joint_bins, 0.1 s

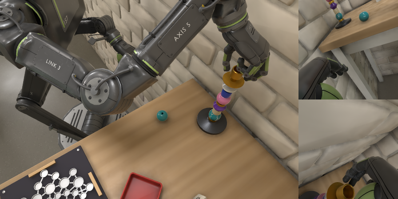R joints 85 30 -51 78 43 -103 48, 620 -237 1166, -1 0 -100, 94 -33 -1, 37, tips 15 21 124, 24 73 125, 6 73 125, -10 40 66, -21 39 60. L joints -25 3 -31 136 -1 -60 1, 289 -7 862, 16 -28 -95, -87 41 -27, 96, tips 15 12 123, 21 -106 124, 4 -106 125, -13 -107 122, -28 -104 102. Torso joints 457. Base. Camera 434 -613 1553, -6 56 -83, 99 11 1

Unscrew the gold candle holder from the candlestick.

128 128 128 128 128 128 128 84 128 132 128 128 125 128 128 123 128 128 128 128 128 128 128 128 128 128 128 128 128 128 255 128 128 128 128 128 128 128 128 128 128 128 128 128 128 128 128 128 128 128
